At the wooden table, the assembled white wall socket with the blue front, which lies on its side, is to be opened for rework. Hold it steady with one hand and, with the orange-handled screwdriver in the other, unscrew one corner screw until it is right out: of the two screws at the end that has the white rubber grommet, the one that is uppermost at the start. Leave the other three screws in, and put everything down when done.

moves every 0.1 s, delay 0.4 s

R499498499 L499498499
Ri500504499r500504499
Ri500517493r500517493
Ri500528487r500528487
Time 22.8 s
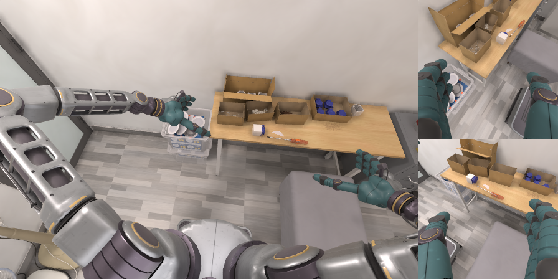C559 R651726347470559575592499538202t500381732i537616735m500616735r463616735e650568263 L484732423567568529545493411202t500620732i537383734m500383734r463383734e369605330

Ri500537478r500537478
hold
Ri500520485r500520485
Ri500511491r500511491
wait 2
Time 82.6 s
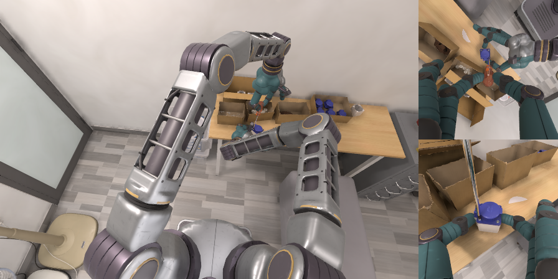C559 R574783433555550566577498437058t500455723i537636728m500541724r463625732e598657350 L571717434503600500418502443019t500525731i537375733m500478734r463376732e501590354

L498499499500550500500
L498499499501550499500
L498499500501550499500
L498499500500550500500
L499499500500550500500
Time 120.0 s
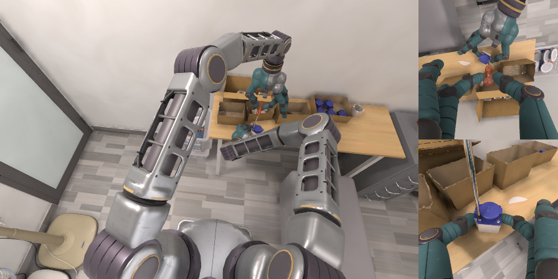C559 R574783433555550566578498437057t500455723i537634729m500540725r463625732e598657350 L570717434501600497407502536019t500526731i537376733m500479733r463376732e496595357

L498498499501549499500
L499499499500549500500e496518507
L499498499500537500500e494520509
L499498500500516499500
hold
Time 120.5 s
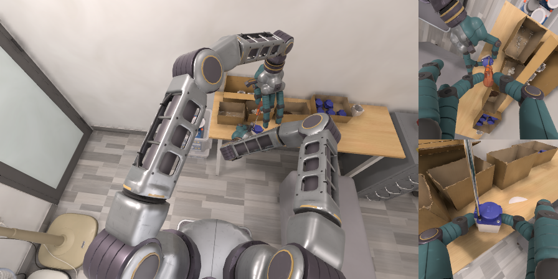C559 R575783433555550566578498437057t500455723i537634729m500540725r463625732e598657350 L570717434498600498474502597019t500526731i537376733m500479733r463376732e495600360

hold
L499498498
L499501498501498500500
L498506499500496500500
L498508498500487500500
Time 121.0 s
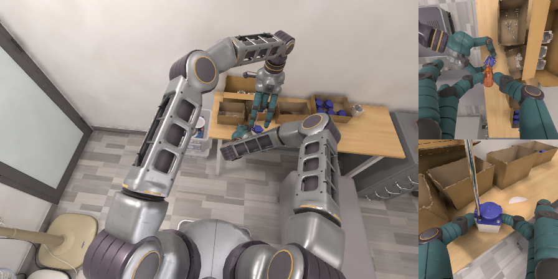C559 R575784433555550566578498437057t500455723i537634729m500540725r463625732e598657350 L570717435497600498518502598019t500526731i537376733m500479733r463376732e491604362

L498508498500473500500
L498507497500464501500
L499508497499462501500
L499508497499461500500
L498507498500461500500
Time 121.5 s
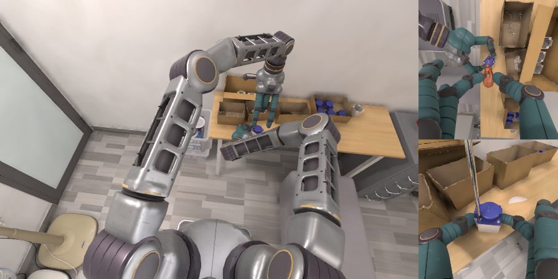C559 R575784433555550567578498437057t500455723i537634729m500540725r463625732e598658351 L570718435498600499503501600018t500526731i537376733m500479733r463376732e492604362

L498507497500462501500
L498507497499462501500
L499507497499462500500
L498507497499462500500
L498507497499462500500
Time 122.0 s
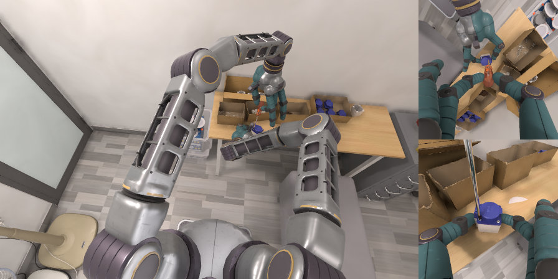C559 R575784433555550567578498437057t500455723i537634729m500540725r463625732e598658351 L570718435500600498436501577018t500525731i537376733m500479733r463376732e493601361

L498507497500462500500
L499507497500462501500
L499507497499462501500
L499507497499462500500
L498507498499462500500
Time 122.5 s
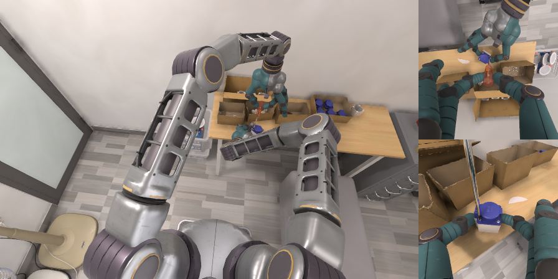C559 R575784433555550567578498437057t500455723i537634729m500540725r463625732e598658351 L570718435502600498401502514018t500525731i537375733m500479733r463376732e495597359

L498507498500462500500
L498507498500462500500e506503499
L498508498500461500500
L498507498499461500500
L498507498499462500500
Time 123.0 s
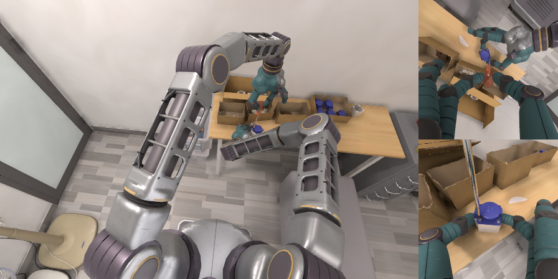C559 R575784433555550567578498437057t500455723i537634729m500540725r463625732e598658351 L571717435503600500416502445018t500525730i537375733m500479733r463376732e498593356

L498507498500462500500
L498507498500462500500
L498507497500462500500
L498507498500462500500
L498507498500462501500
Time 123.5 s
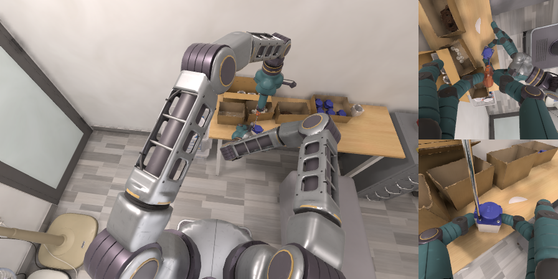C559 R575784433555550567578498437057t500455723i537634729m500540725r463625732e598657351 L571717435503600502475502403018t500525730i537375733m500479733r463376732e502590353

L498507498500462501500
L498507497500462500500
L498507497500462500500
L497507498500462500500
L498507498500462501500
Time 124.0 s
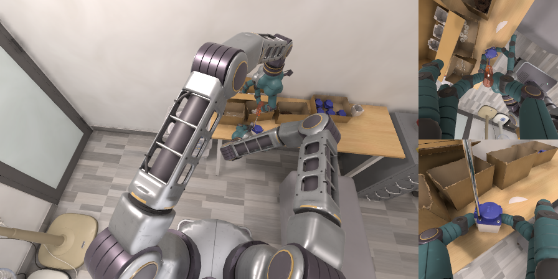C559 R575783433555550567578498437057t500455723i537634729m500540725r463625732e598658351 L571717435501600503545502411018t500525730i537375733m500479733r463376732e508588349

L498507498500462501500
L499507497500462500500
L498507497500461500500
L497507498500461501500
L498507498500462501500
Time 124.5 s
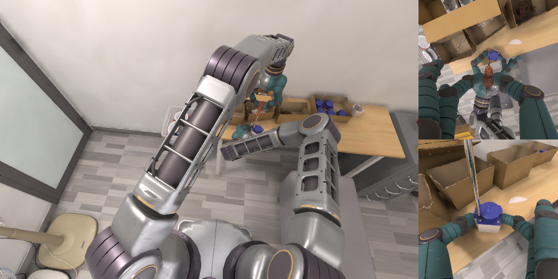C559 R575783433555550567578498437057t500455723i537634729m500540725r463625732e598657351 L571717436499600503593502463018t500525730i537375733m500478733r463376732e515588345

L498507498500462501500
L497507497500462500500
L498507497501471500500
L498507497500486501500
hold
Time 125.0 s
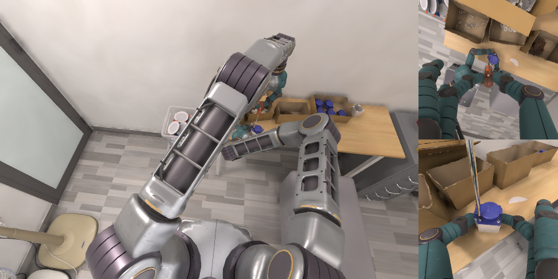C559 R575784433555550567578498437057t500455723i537634729m500540725r463625732e598657351 L570717435498600502594502535018t500525731i537375733m500479733r463376732e521591342

L498507498500500500500
hold
hold
L498502498
L498499498500504500500
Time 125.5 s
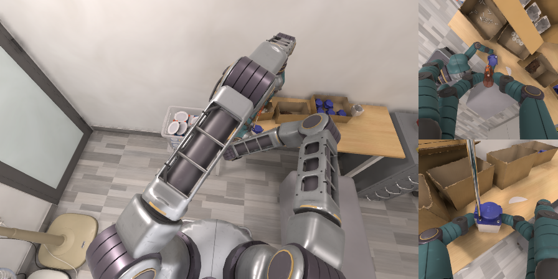C559 R575784433555550567578498437057t500455723i537634729m500540725r463625732e598658351 L570717435497600501577502564018t500525731i537376733m500479733r463376732e524593341

L498499498500522500500
L499499497500542500500
L499499498500551500500
L499499499500552499500
L499499499499552499500
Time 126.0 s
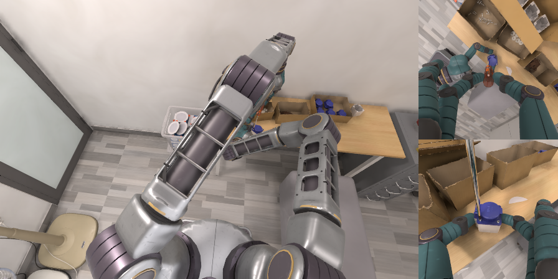C559 R574783433555550567578498437057t500455723i537634729m500540725r463625732e598657350 L570717435497600501581502559019t500526731i537375733m500479733r463376732e524592340

L499499498499552500500
L499499498500552499500
L499499498499551499500
L498499498499551500500
L498499499499551500500
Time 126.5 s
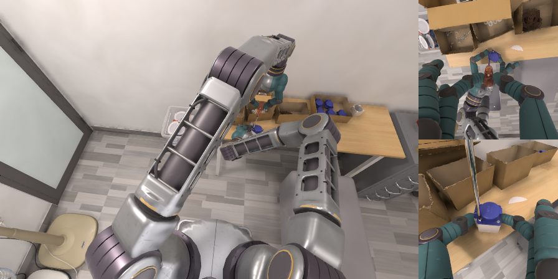C559 R574783433555550566578498437057t500455723i537634729m500540725r463625732e598657351 L570717435499600504594503467019t500526731i537376733m500479733r463376732e517588343

L498499498499550499500
L498499499499549499500
L498499499500549499500
L498499499500549500500
L498499498500549500500
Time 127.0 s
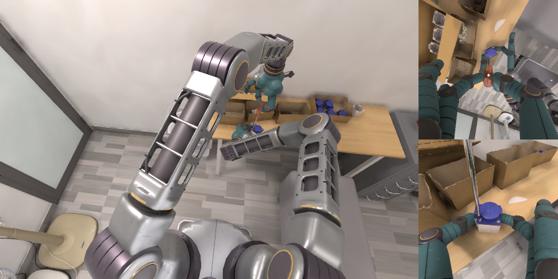C559 R574783433555550566578498437057t500455723i537634729m500540725r463625732e598657350 L570717435501600503523503403019t500526731i537375733m500479733r463376732e509587348

L498499498500549500500
L498499499500549500500e489519513
L498498499500548500500
L498499499500548500500
L498499499500549500500
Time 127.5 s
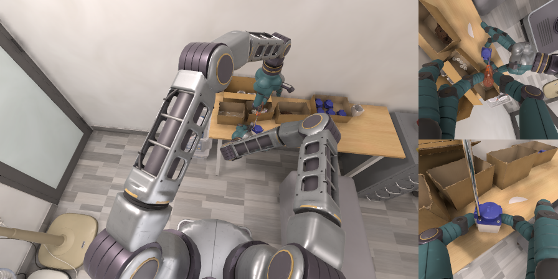C559 R574783433555550566578498437057t500455723i537634729m500540724r463625732e598657350 L570717434503600501434503425019t500526731i537376733m500479733r463376732e500589353

L498498499500549500500
L498499499500549500500
L498499499500549500500
L499498500501548499500e497518508
L498499500501548499500
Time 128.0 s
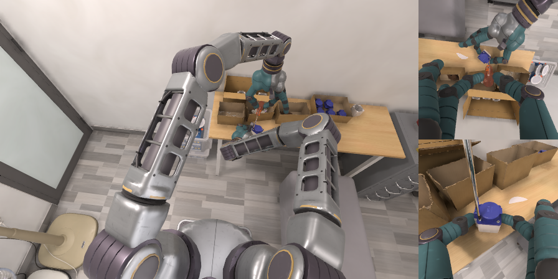C559 R575783433555550566578498437057t500455723i537634729m500540724r463625732e598657350 L570717434502600498401502511019t500526731i537376733m500479733r463376732e495596358

L497499499500549499500
L499498499500549500500
L499499499501549500500e494523510
L500499499501551499500e485533515
L498498500500550499500e482538514
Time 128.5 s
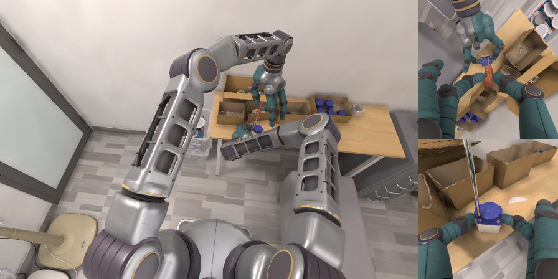C559 R575783433555550566578498437057t500455723i537634729m500540724r463625732e598657350 L570717434499600497451502587019t500526731i537376733m500479733r463376732e492602361

L498498500500532499500
L499499500500511499500
hold
L499498498
hold
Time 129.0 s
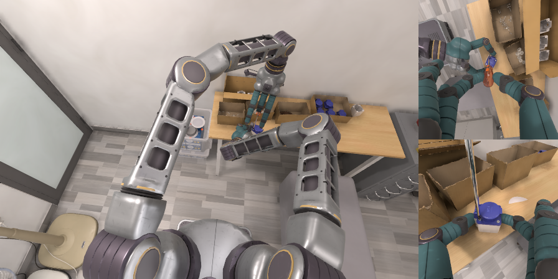C559 R575784433555550566578498437057t500455723i537634729m500540724r463625732e598657350 L570717434496600499541502591019t500526731i537376733m500479733r463376732e486613366

L498500499501497500500
L498502499500493500500e503509500
L499502498500481500500
L498502498500469500500
R499498499 L499502498500463500500
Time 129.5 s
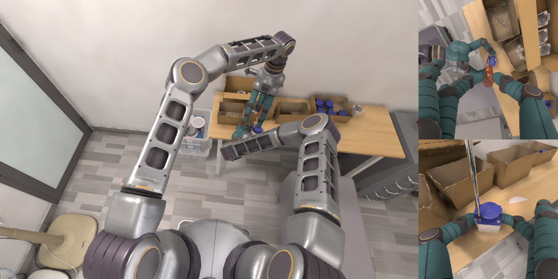C559 R575784433555550566578498437057t500455723i537634729m500540724r463625732e598658350 L570718435497600499544502590019t500526731i537376733m500479733r463376732e485614366

L498502498500462500500e505507501
L498502498500462500500
L498502498500462500500
L499502498500462500500
L499502498500463500500
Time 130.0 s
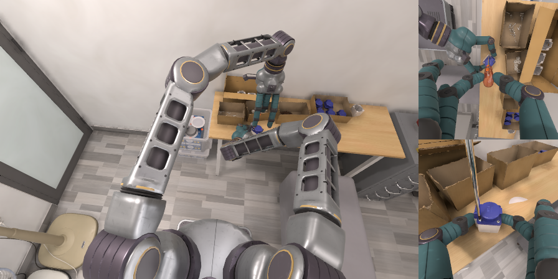C559 R575784433555550567578498437057t500455723i537634729m500540724r463625732e598657350 L570717435498600498498502600019t500526731i537375733m500479733r463376732e485613366

L499502498499463500500
L499502499499462500500
L500502499500462500500e504505501
L500501498500463500500
L499501497499463500500
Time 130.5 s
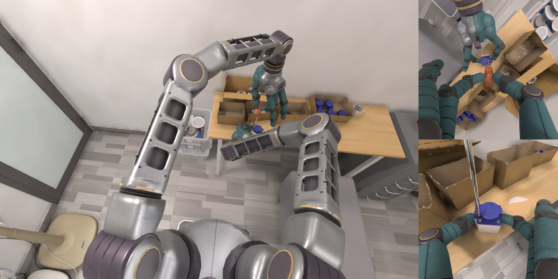C559 R575783433555550567578498437057t500455723i537634729m500540725r463625732e598657350 L570717434500600498434501575019t500526731i537375733m500479733r463376732e484611366

L499501497499463500500
L499501498500463500500
L499501498500463500500
L499501498499464500500e505503500
L499501499499464500500
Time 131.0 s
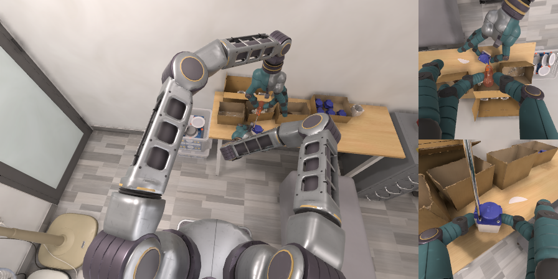C559 R575783433555550567578498437057t500455723i537634729m500540724r463625732e598657350 L570717434502600498401502513019t500526731i537375733m500479733r463376732e484608365

L499501498500463500500
L499501498500463500500
L500501498500463499500
L499501499500463499500e505501500
L499501499500463500500
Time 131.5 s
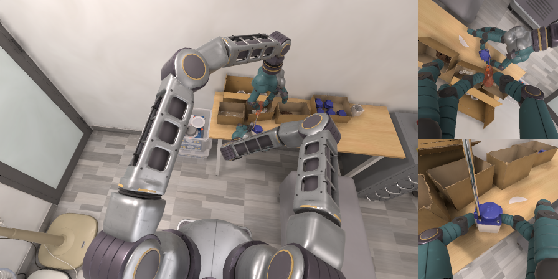C559 R575784433555550566578498437057t500455723i537634729m500540724r463625732e598657350 L570717434503600499416502446019t500526731i537375733m500479733r463376732e485604364

L499502499500463500500
L499502498500463500500
L499501499500463500500
L499501499500463499500
L499502499500463499500e508502499
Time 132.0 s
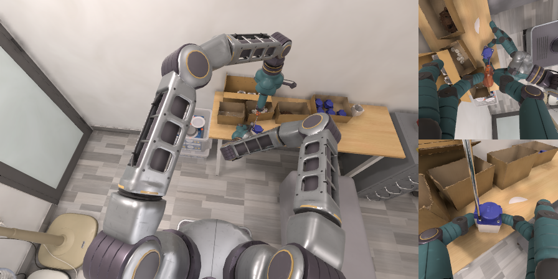C559 R575783433555550567578498437057t500455723i537634729m500540725r463625732e598657350 L571717434503600502471502404019t500526731i537375733m500479733r463376732e487599362

L499501498500463500500
L499501498500463500500
L499501498501463500500
L498501499501463500500e511504499
L499501499500463500500
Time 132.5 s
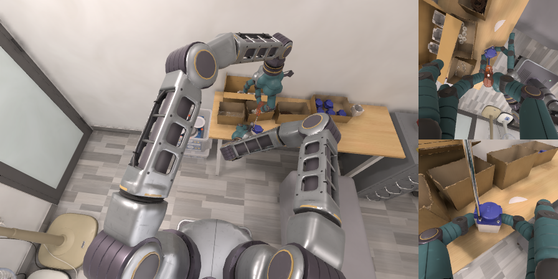C559 R575784433555550567578498437057t500455723i537634729m500540724r463625732e598657350 L571717435502600503540502408019t500526731i537375733m500479733r463376732e491596360

L498501499500463500500
L499501498500464500500
L499501498500464500500
L498501499500463501500
L498501499501465501500
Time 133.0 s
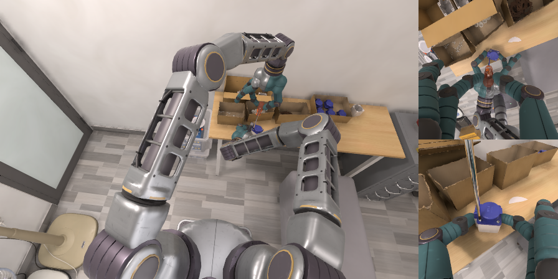C559 R575784433555550566578498437057t500455723i537634729m500540724r463625732e598657350 L570717435500600503590502456019t500526731i537375733m500479733r463376732e496594357

L499501499501478500500
L499501498501492500500
hold
L499501498500500500500
hold
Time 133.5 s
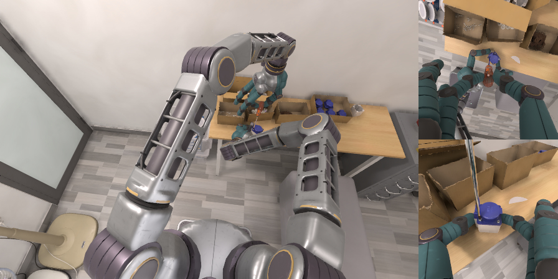C559 R575784433555550567578498437057t500455723i537634729m500540725r463625732e598657350 L570717435498600502598502521019t500526731i537375733m500479733r463376732e502593354

hold
L499500499
L499499499500502500500
L499499499500519500500e494509506
L499499499500538499500
L499499498500549499500
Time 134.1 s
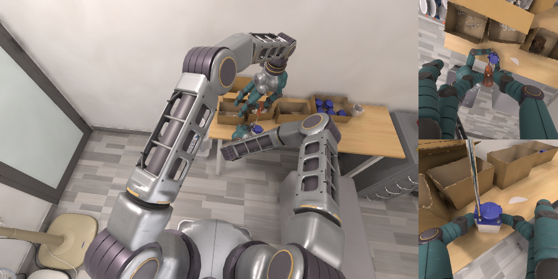C559 R575784433555550567578498437057t500455723i537634729m500540725r463625732e598657350 L570717435497600502597502524019t500526731i537376733m500479733r463376732e502592354

L499499498500551499500
L499499498500550499500
L499499499499549499500e487515511
L498499499499549500500
L498499499500549500500
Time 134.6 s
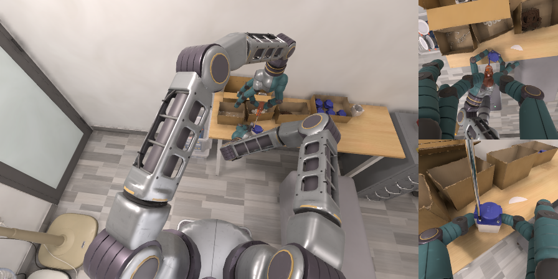C559 R575784433555550566578498437057t500455723i537634729m500540724r463625732e598657350 L571717435499600504594503466019t500526731i537376733m500479733r463376732e498593356

L499498498500548499500
L498499498499547500500e491519509
L498499498499547500500
L498499499500547500500
L498498499500547500500
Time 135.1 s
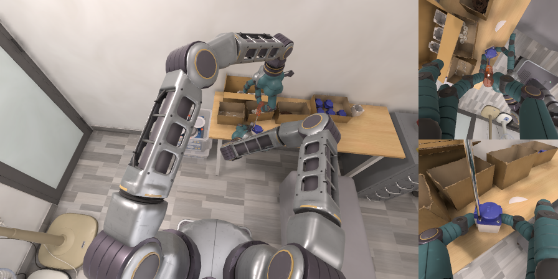C559 R575784433555550566578498437057t500455723i537634729m500540724r463625732e598657350 L571717434502600504526503403019t500526731i537376733m500479733r463376732e491595359

L499498498500547500500
L499499498500547500500
L498498499500547500500e500520506
L498498499500547500500e499524507
L498499499500546500500
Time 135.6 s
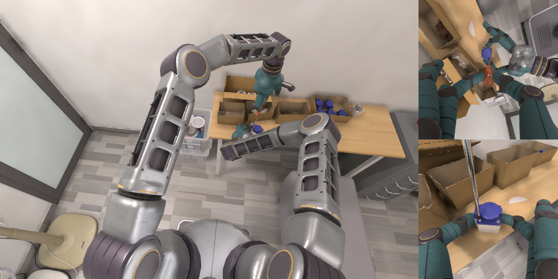C559 R575783433555550566578498437057t500455723i537634729m500540724r463625732e598657350 L571717434503600501439502421019t500526731i537376733m500479733r463376732e486600363

L498499499501546500500
L498498499501546500500
L498498499501547500500e504515502
L498498500501547500500
L498499499501547500500
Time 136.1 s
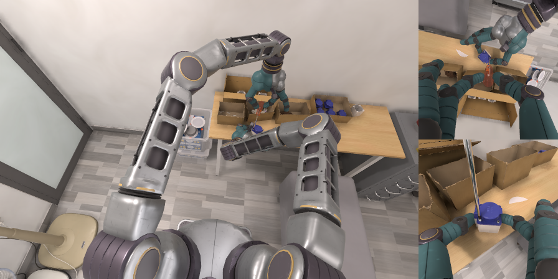C559 R575784433555550566578498437057t500455723i537634729m500540724r463625732e598657350 L570717434502600497400502499019t500526731i537375733m500479733r463376732e484608365

L499498499501547500500
L499498499501548500500
L498498500500547499500e504511501
L498499500500532500500
L498499499501513500500
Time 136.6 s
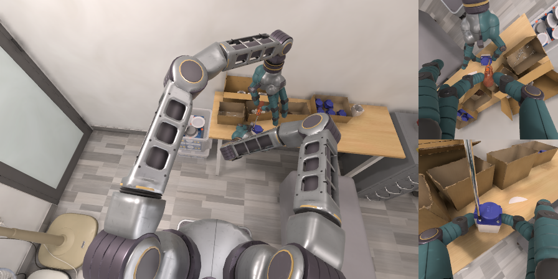C559 R575783433555550566578498437057t500455723i537634729m500540724r463625732e598657350 L570717434499600497439502579019t500526731i537376733m500479733r463376732e484612366

hold
hold
L499500499500496500500
L499502499500491500500
L499502498500479500500
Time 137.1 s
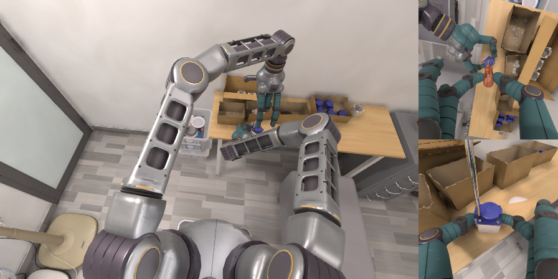C559 R575783433555550566578498437057t500455723i537634729m500540724r463625732e598657350 L570717434497600498493502600019t500526731i537376733m500479733r463376732e485614366

L498502499500467500500e502505500
L498502499500462500500
L499502498500461500500
L499502498500461500500
L499502498500461500500e502504501
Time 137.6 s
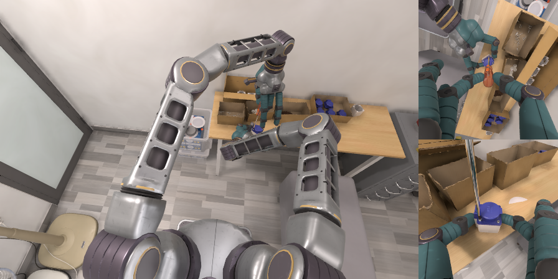C559 R575783433555550567578498437057t500455723i537634729m500540724r463625732e598657351 L570717434498600498471502596019t500526731i537375733m500479733r463376732e485614366

L499501498500461500500
L499501498500461500500
L499501498499462500500
L499501498499462500500
L499501498500462500500e503501500
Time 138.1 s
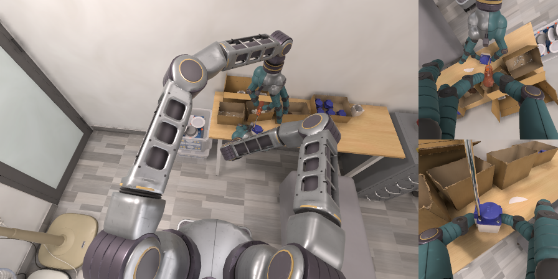C559 R575784433555550567578498437057t500455723i537634729m500540724r463625732e598657350 L570718434501600498414502551019t500526731i537375733m500479733r463376732e484612366

L499501498500462500500
L499501498500462499500
L499501498499462499500
L499501498499462500500
L499501499500462500500e505502500
